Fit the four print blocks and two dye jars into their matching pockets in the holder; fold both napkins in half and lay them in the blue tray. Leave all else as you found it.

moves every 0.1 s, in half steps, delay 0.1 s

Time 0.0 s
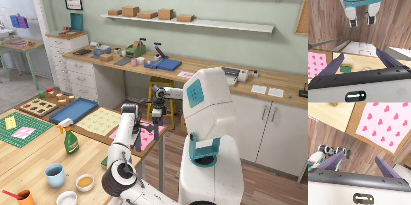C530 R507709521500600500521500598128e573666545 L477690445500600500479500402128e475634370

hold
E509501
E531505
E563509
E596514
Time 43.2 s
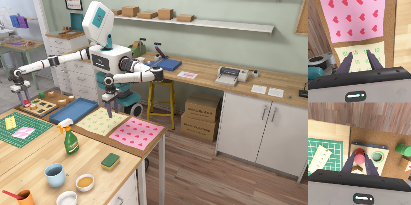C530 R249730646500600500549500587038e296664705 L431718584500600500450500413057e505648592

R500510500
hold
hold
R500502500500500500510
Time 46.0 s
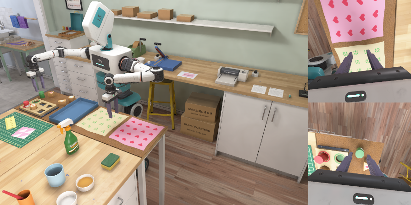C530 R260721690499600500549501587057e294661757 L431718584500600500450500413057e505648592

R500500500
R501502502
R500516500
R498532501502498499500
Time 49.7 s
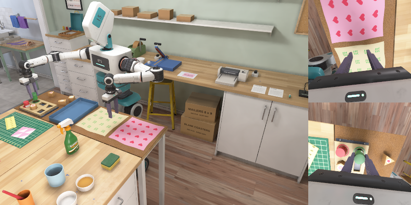C530 R259724663500600501549500587039e290664731 L431718584500600500450500413057e505648592

R500504500
hold
hold
R500502500499500498500
R500506500
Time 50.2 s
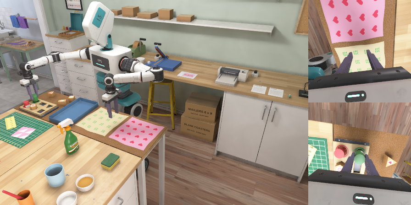C530 R259725663500600500549500587039e290664731 L431718584500600500450500413057e505648592

R500508500
R500508500
R500510500
R500510500
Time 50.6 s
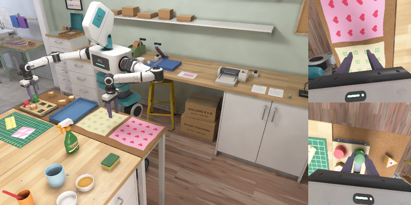C530 R259727663500600500549500587039e291665731 L431718584500600500450500413057e505648592

R500510500
R500508500
R500508500
R500508500
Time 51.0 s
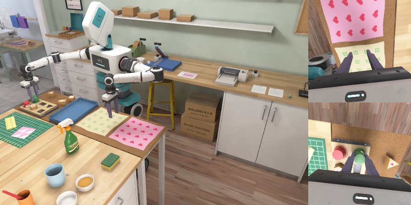C530 R259729663500600500549500587039e291665731 L431718584500600500450500413057e505648592

R500510500
R500510500
R500506500
hold
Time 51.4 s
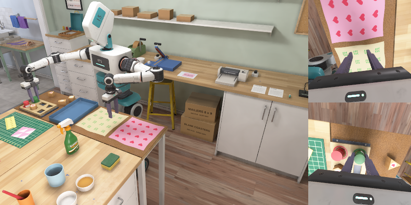C530 R259731663500600500549500587039e291666731 L431718584500600500450500413057e505648592

hold
R500500500498500501510
R500500500498500501509
hold
